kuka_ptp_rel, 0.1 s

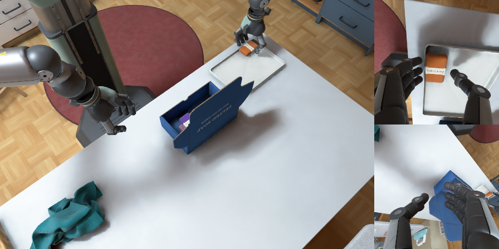R joints 98 46 -104 118 -60 -2 29, 519 -120 1050, 14 31 -94, -68 72 13, 32, tips 0 -25 145, 23 24 146, 0 24 146, -23 24 147. L joints 85 70 -123 90 -52 -1 -68, 453 495 856, 0 0 -100, 100 5 0, 58, tips 0 38 145, 23 -38 147, 0 -37 147, -23 -37 147. Torso joints 855. Base. Camera 1003 -242 1841, -39 28 -88, 64 77 -4

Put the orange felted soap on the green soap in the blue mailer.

R: PTP_REL {A1 -0.02, A2 -0.05, A3 -0.01, A4 -0.11, A5 0.01, A6 0.04, A7 -0.05}
R: GRIP(32.3)
L: PTP_REL {A1 -0.23, A2 -0.76, A3 0.12, A4 -1.03, A5 0.08, A6 0.50, A7 -0.06}
L: GRIP(57.2)
